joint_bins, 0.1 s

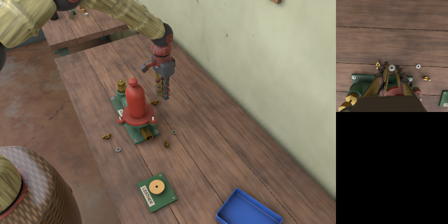R joints -1 39 25 72 1 44 16, 713 15 107, -1 1 -100, -26 -96 -1, 19. Torso joints 356. Camera 99 -603 902, 49 48 -72, 67 -74 -3

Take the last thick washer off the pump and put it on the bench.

128 134 129 125 128 124 128 27 128
